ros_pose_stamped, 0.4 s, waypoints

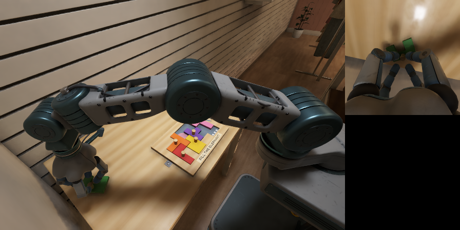R 551 528 814, 6 6 -100, -88 48 -2, 30, tips 0 -24 157, 24 0 158, 0 24 158, -24 0 158. Camera 176 522 1302, 52 -53 -67, -73 -68 -3
pose: {position: {x: 0.5507, y: 0.5284, z: 0.8137}, orientation: {x: -0.509, y: 0.860, z: 0.012, w: 0.042}}
gripper: {position: 0.0296}
thumb: {thumb_x: 0.0000, thumb_y: -0.0243, thumb_z: 0.1574}
index: {index_x: 0.0240, index_y: 0.0000, index_z: 0.1578}
middle: {middle_x: 0.0000, middle_y: 0.0243, middle_z: 0.1577}
ring: {ring_x: -0.0241, ring_y: 0.0000, ring_z: 0.1576}

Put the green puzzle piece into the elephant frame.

pose: {position: {x: 0.5507, y: 0.5284, z: 0.7937}, orientation: {x: -0.506, y: 0.861, z: 0.015, w: 0.041}}
gripper: {position: 0.0295}
thumb: {thumb_x: 0.0000, thumb_y: -0.0239, thumb_z: 0.1578}
index: {index_x: 0.0245, index_y: 0.0000, index_z: 0.1571}
middle: {middle_x: 0.0000, middle_y: 0.0247, middle_z: 0.1579}
ring: {ring_x: -0.0244, ring_y: 0.0000, ring_z: 0.1568}
